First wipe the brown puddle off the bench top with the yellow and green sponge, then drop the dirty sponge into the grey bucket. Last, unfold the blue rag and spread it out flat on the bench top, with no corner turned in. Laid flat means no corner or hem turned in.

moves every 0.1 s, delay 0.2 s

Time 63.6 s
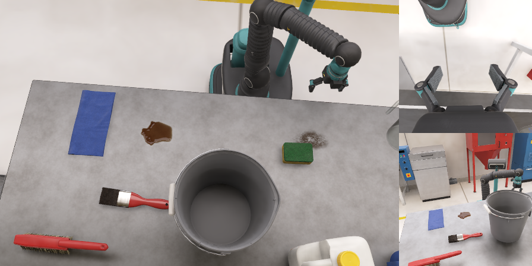C568 R621808418500600500600500502096e565785488

hold
R500497500
R500491500e500491500
R500484500e500482501
R500477500e500478500
R500474500e501479499
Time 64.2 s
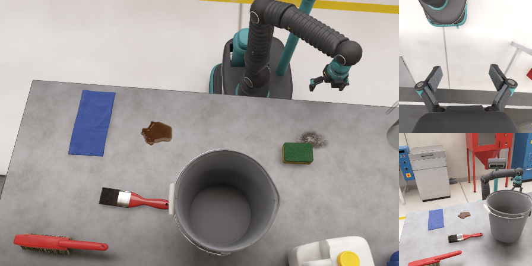C568 R621805418500600500600500502096e565784488

R500475500e501479499
R500478500e500479500
R500479500e500479500
R500480500e500479500
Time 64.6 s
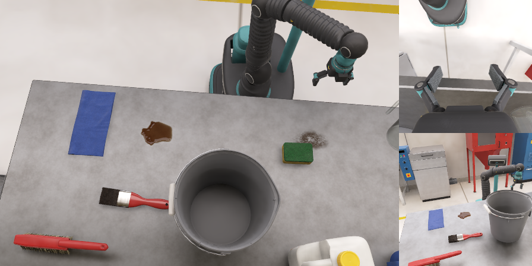C568 R621794418500600500600500502096e565774488

R500482500e499479501
R500487500e498481502
hold
hold
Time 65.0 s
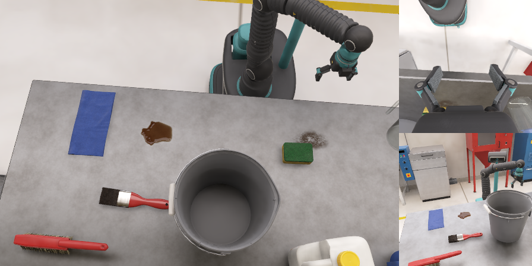C568 R621786418500600500600500502096e565765488

hold
hold
hold
R498494497498497499500
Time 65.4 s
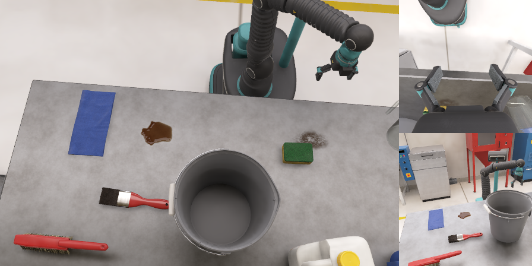C568 R621786418500600500600500502096e565763488

R496488492496493498500
R494482486494488497500
R492480481493485497500
R490482478494483498500
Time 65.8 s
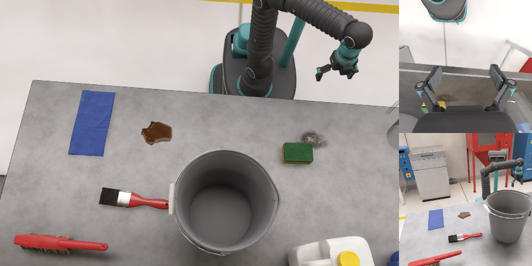C568 R620782416502600496600498509096e565763488

R488486475495482500500
R487490472495482502500
R486494471496482503500
R486497471497481503500
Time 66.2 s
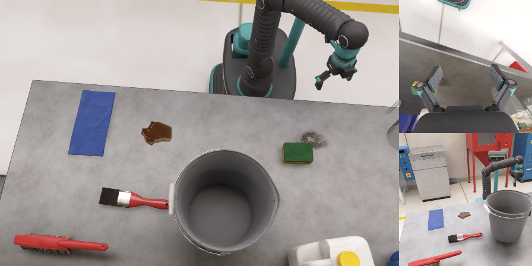C568 R615775406506599489594498535096e568762486

R486499470497481504497
R486499471497482504500
R486499471497482504496
R486498471497482504500
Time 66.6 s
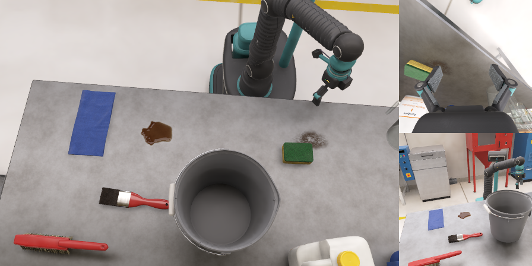C568 R609774393505599486580504559096e572762480

R486499471497482504500
R486499471497482504500
R487499471497482505500
R487499471497482505500
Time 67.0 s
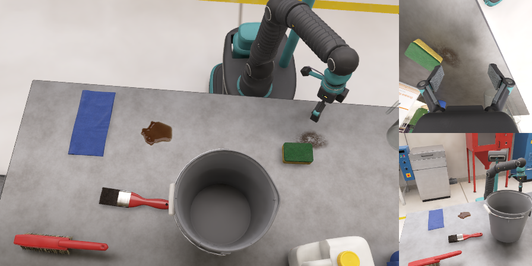C568 R603773381504599484561510579092e575762472

R486499471497482504497
R486498471498482504500
R486498470498482504500
R486499470497481504500
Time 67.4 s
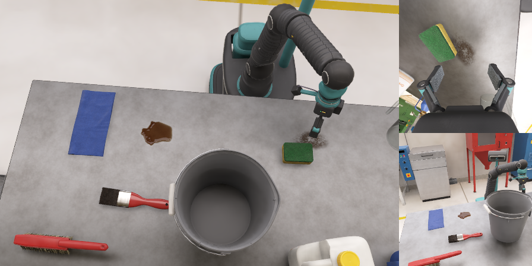C568 R597773368503598481537517591092e577763462

R486499471497482504500
R488499476498486503500
R492500483498491502500
R496499492499495501500
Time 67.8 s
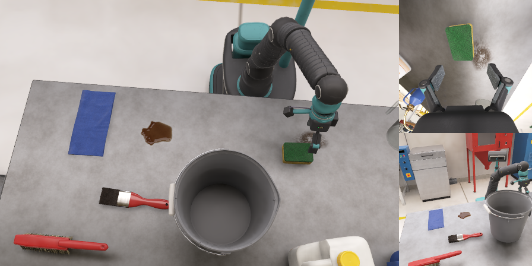C568 R591772356502598479510521597089e577766450

hold
hold
hold
hold
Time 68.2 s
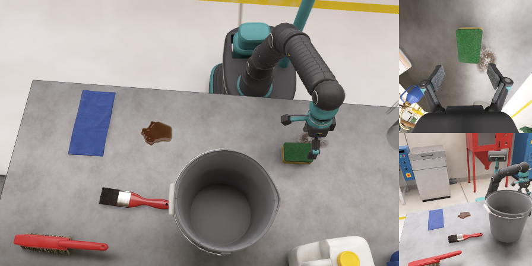C568 R590772352503598478504522598089e577767445

R498503500501500497500
R495506500502500494497
R492510499504499490500
R491512499506498487500
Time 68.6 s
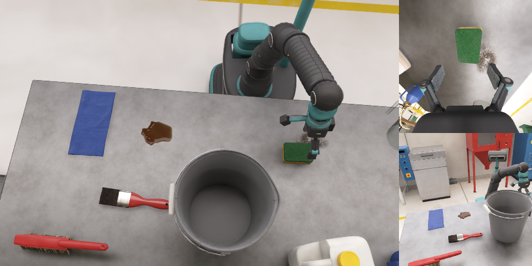C568 R589773352506598479504521598089e577767446

R489514498507499485500
R489513499507499485500
R489514499507499485500
R491515499507499486500
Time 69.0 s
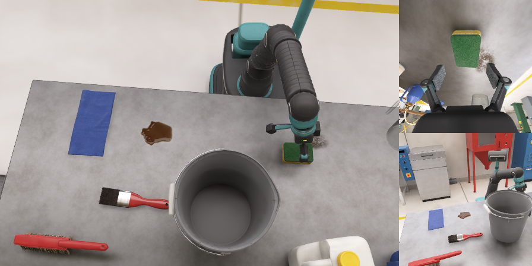C568 R585778352525596488506511599086e573767445

R496519499505499488497
R502523499504499491497
R505519500
R505513500
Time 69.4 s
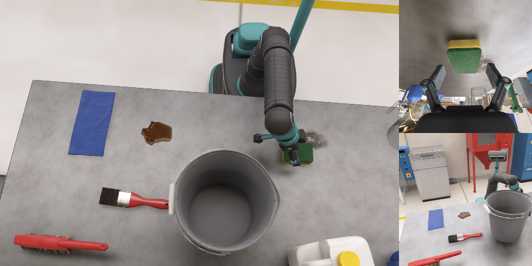C568 R582786351543590496505502600086e569768443

R503505500500500500500
R501502499
R500500500
R500500500500500500462
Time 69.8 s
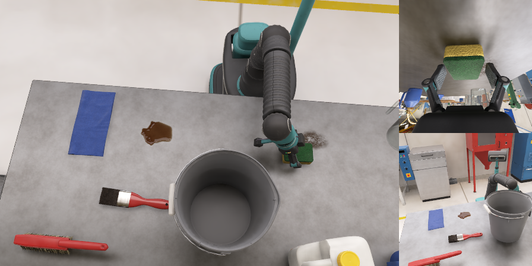C568 R584790351545589498505500600083e569768444

hold
R500500500
hold
hold
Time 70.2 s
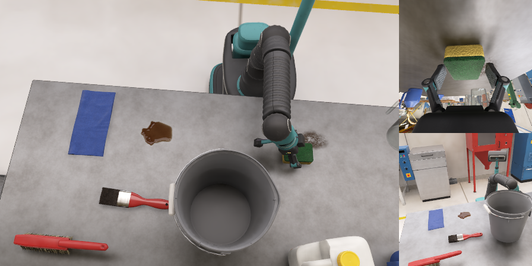C568 R584790351545589498505500600083e569768444

hold
hold
hold
hold
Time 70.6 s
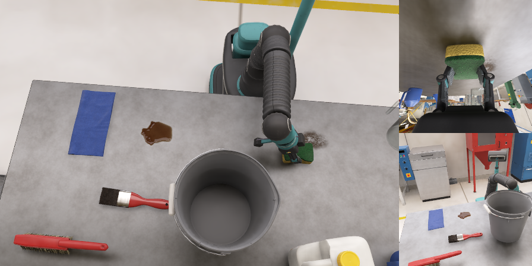C568 R584790351545589498505500600048e569768444

R500501500500500500497
hold
hold
hold
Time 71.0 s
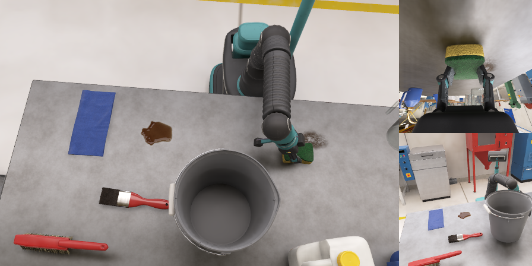C568 R584790351545589498505500600047e569768444

hold
hold
R500496500
R499488500
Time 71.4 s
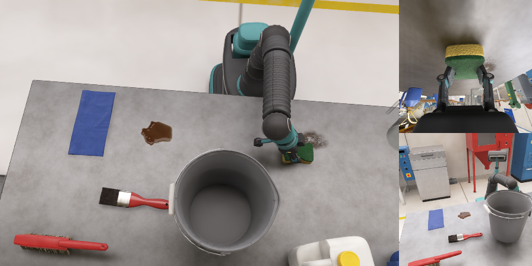C568 R584790351545589498505500600046e569768444

R492478501500503500500
R483471503500507500500
R471479506500512500500
R461492507500515500500
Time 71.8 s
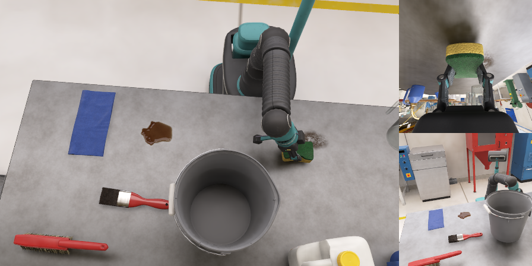C568 R582783352545589496508500600046e568768442

R456499509500517500500
R457501508500518500500
R458501508500518500500
R458501508500518501500
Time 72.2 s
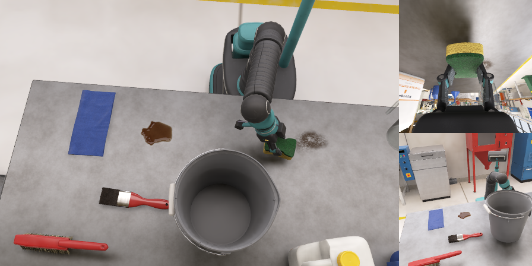C568 R565780355543589486531500595046e565767447

R458502508500518501500
R459501508500518500500
R459501507500518500500
R460501508500518501500
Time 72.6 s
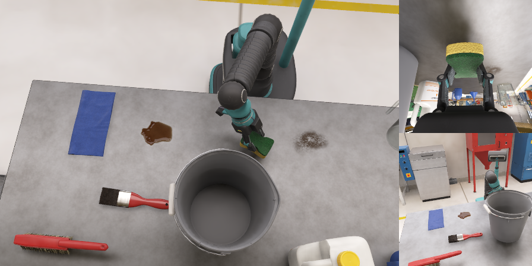C568 R547780358538589475555500584046e562765453

R459502508500518501500
R459501508500518501500
R459501508500518500500
R459501508501518500500
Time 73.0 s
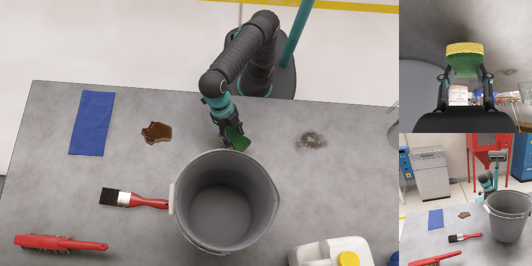C568 R529781362530589466575500566046e560765457

R458501508501518501500
R458501508500518501500
R457501508500519501500
R457502508500519500500
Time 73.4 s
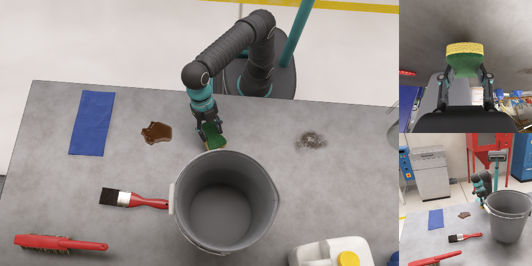C568 R511781365520589459590500544046e557765458

R456502508500518500500
R457504508500516501500
R466513506500512501500
R477520503500507500500
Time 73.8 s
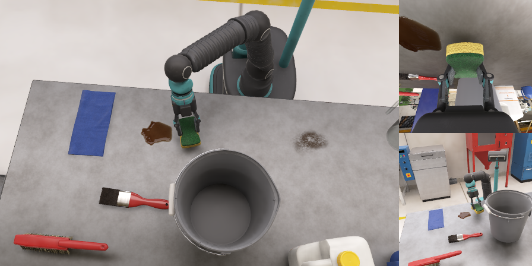C568 R492782369509589455598499518046e552766457

R487520501500503500500
R493515500
R498507500
hold
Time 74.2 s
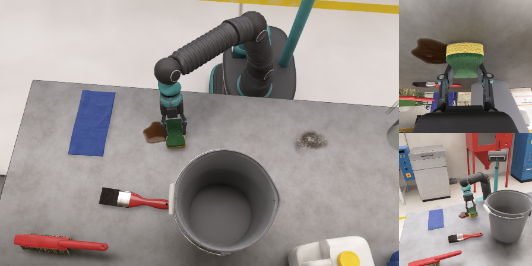C568 R484789370505589455600499509046e550767457

hold
R499502500
R494502499
R488502499
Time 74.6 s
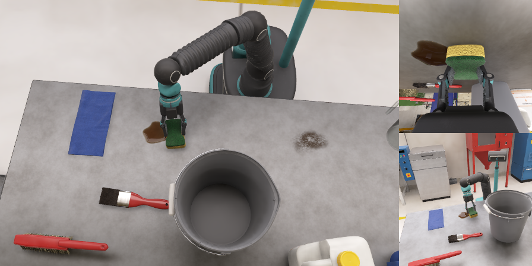C568 R483790370504589455600500509046e550767458

R482502498
R478502498
R476503497
R475502498
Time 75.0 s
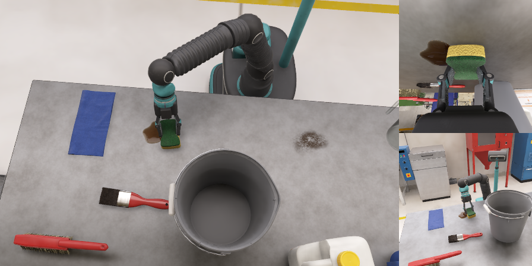C568 R478790370504589455600500509046e546768456

R475502497
R475502497
R475502497
R475503498
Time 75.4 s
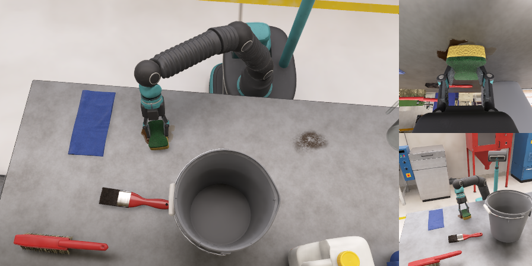C568 R467790369505589455600499509046e538772451

R475503498
R476502500
R483502505
R492503510
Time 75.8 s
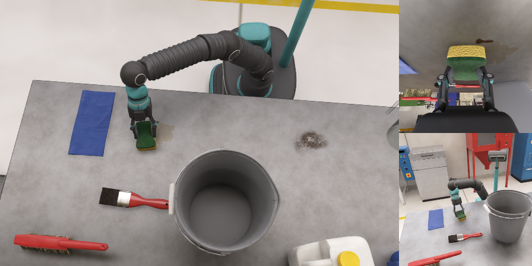C568 R457791368504589455600499509046e528778446

R503502511
R512502510
R519502507
R524501504
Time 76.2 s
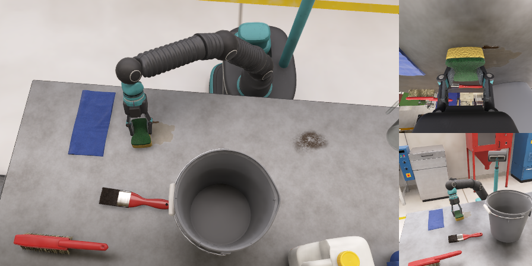C568 R455791372504589454600500509047e526779447

R526501502
R526502502
R526502502
R526502501
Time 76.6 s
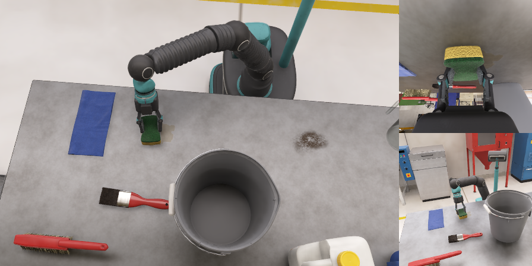C568 R464791374504589454600500508047e535772452

R526502501
R526502502
R526502502
R525502502
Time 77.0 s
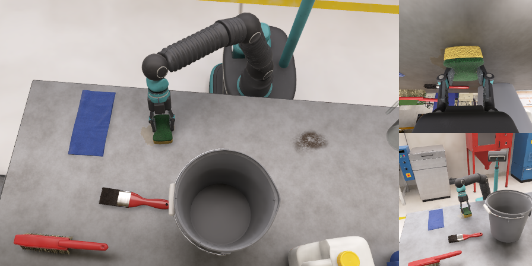C568 R475791374503589454600500508047e545768457

R522502501
R518502501
R510502500
hold
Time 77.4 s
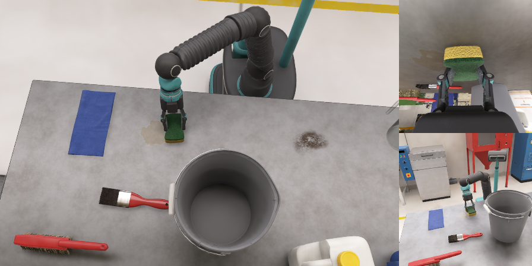C568 R484791375503589454600500508047e553765461

hold
hold
R502495501
R505487502
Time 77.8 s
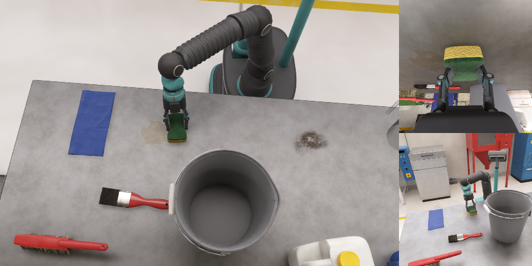C568 R485791375503589454600500508047e554765462

R508473502499500501500
R511460501497501502500
R516452498494502504500
R521450493491503506500
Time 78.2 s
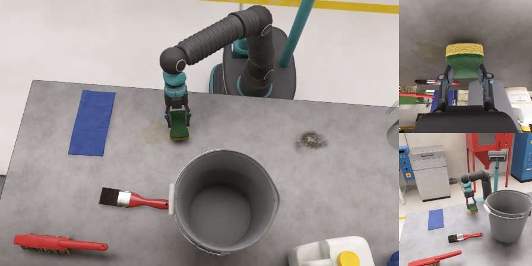C568 R487783376503589454600501508046e554765462

R524449489488503508500
R524450487487503509500
R524451487487504509500
R524451487487504509500
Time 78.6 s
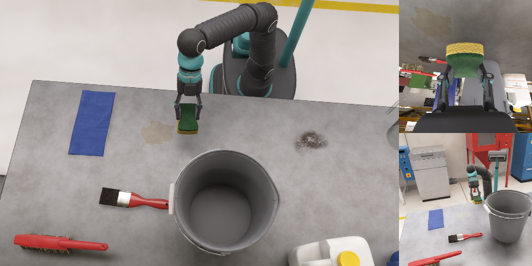C568 R496761373492581442599512503046e559764464

R524451487486504508500
R524451487486503508500
R524452483486503508500
R523454478486503508500
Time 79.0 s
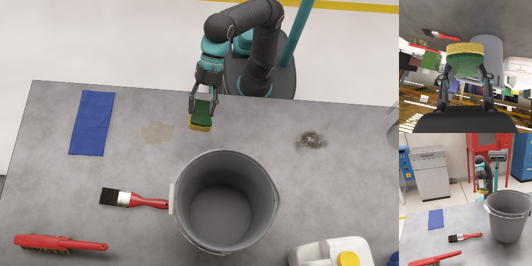C568 R507740367479567429597524493046e564763467

R522459470485503507500
R520464463484502506500
R517473455484501504500
R514481450485500502500
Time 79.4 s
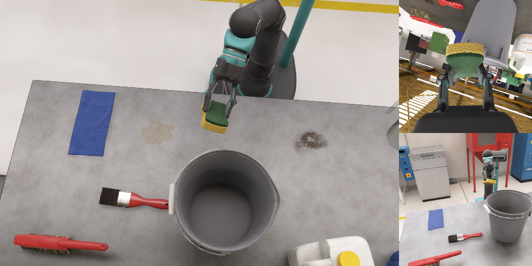C568 R517721357469548418593532483046e565763464

R511490445486498501500
R508496444487497500500
R505501446488497499500
R503504451490498499500
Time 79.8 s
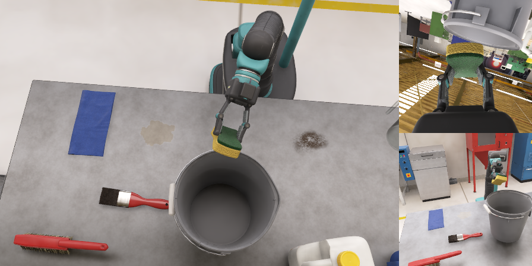C568 R523713335468529410592531477046e564765453

R502504464493498499500
R501503478495499499500
R501500491
R500501496
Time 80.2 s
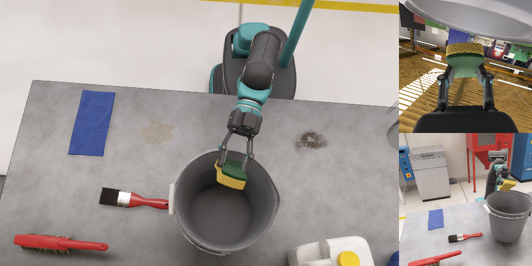C568 R524714317471518406594526476046e561770440

hold
hold
R500500501500499500534
hold
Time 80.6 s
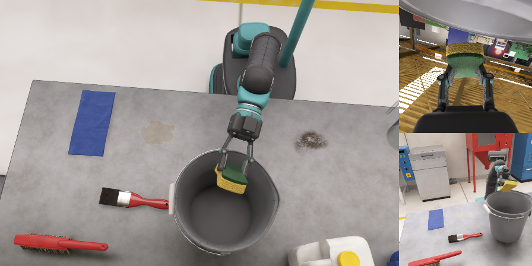C568 R524715316471516406594525476046e561770439

R500499500500500500500
hold
hold
hold
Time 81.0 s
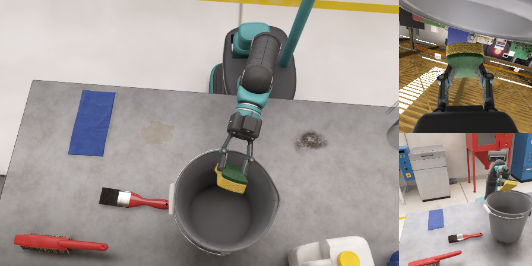C568 R524715316472516405594525477048e561770439

hold
hold
hold
hold
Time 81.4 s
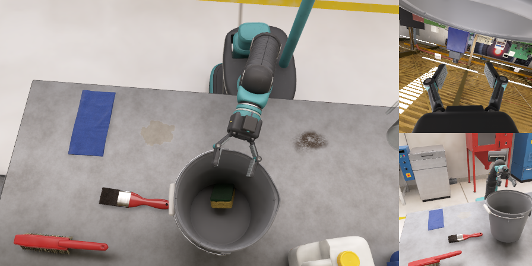C568 R524714316472516405594525477080e561770439

R495501505501501501500
R489501511502502501493
R479500522504504502500
R470502530507505504487
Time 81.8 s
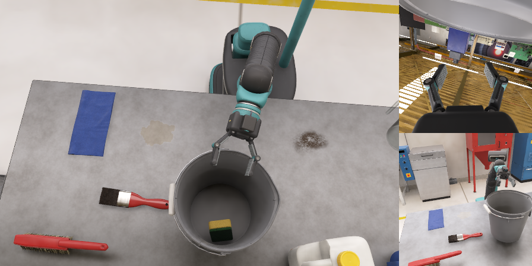C568 R523715317471517406593526476080e561770439

R464501537508506504500
R461504539509507504488
R460506540510508504500
R461508540511507503495
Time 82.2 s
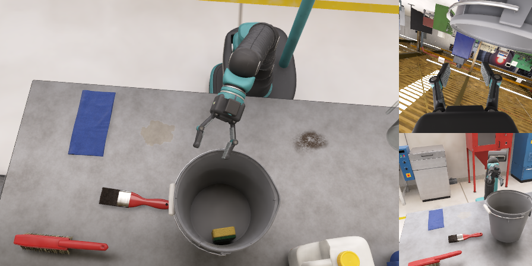C568 R510715330463524410590533472065e559768446

R462512539511506502500
R462515539511506501496
R463520538512505499500
R464523537513505498500
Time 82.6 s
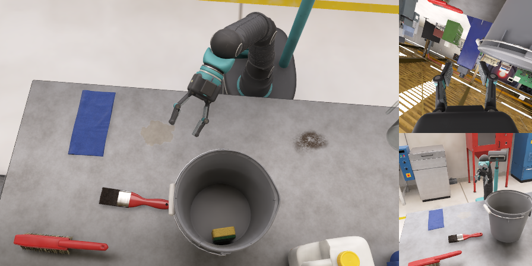C568 R493719348454535419586542470055e557766452

R465526536513504497497
R467529534514504495495
R468533533515503494500
R469534532515503494500
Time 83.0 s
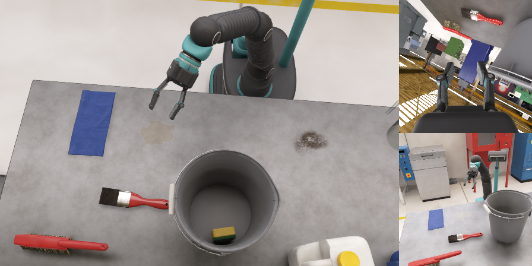C568 R478730364451551430585544472048e554766456

R469535533514503494500
R469536532514503493495
R470535533515503493500
R469535532515502493500
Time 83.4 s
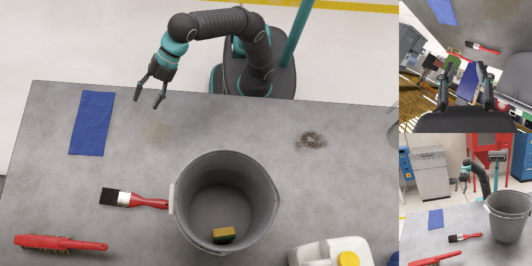C568 R464745378454569444588541478046e548767457

R470534532514502493500
R469535532514503493495
R470534532514503494500
R470535531514502494500
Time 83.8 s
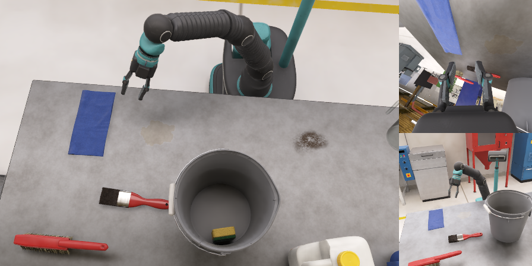C568 R451759392460583461592536483041e539770456

R471533527509501492500
R471532521502500490500
R475527512494498489500
R479522504489497488500
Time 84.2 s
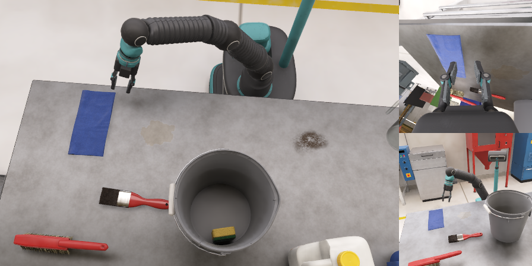C568 R438774404470592475595528486038e528775454

R482519499486496489500
R483517497485496489500
R487512498487497491500
R490510498491498493500
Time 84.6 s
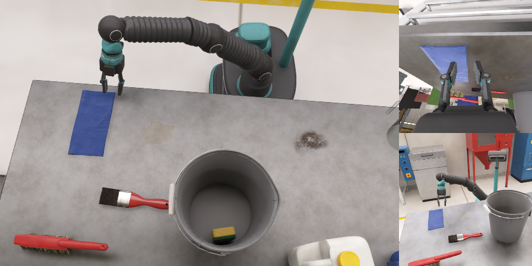C568 R429784406487590459599509488038e515782457

R496504499495499497500
R498502500498500499500
hold
hold
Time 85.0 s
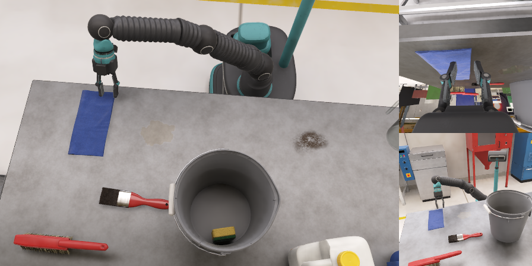C568 R426787405495586449600500490038e508787459

hold
R501501500
R502503500
R502504500
